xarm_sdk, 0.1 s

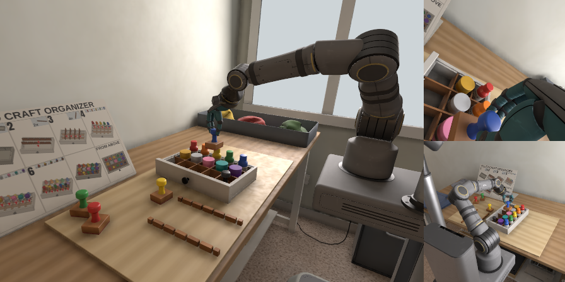R 520 147 186, 0 0 -100, 89 -47 0, 22, tips 12 22 104, 18 57 105, 3 57 105. Base. Camera 123 840 421, 48 -82 -32, -86 -52 4
arm.set_servo_cartesian([520.0, 147.3, 185.5, 179.9, -0.1, 62.3])
arm.set_gripper_position(237)
arm.move_thumb(12.1, 22.4, 104.0)
arm.move_index(17.7, 57.5, 105.2)
arm.move_middle(3.1, 57.5, 104.5)
base.move(0.0, 0.0, 0.0)

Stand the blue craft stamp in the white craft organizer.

arm.set_servo_cartesian([496.1, 201.7, 156.8, 179.9, 0.0, 60.5])
arm.set_gripper_position(80)
arm.move_thumb(14.4, 39.5, 99.0)
arm.move_index(17.4, 45.5, 102.2)
arm.move_middle(3.5, 53.6, 103.5)
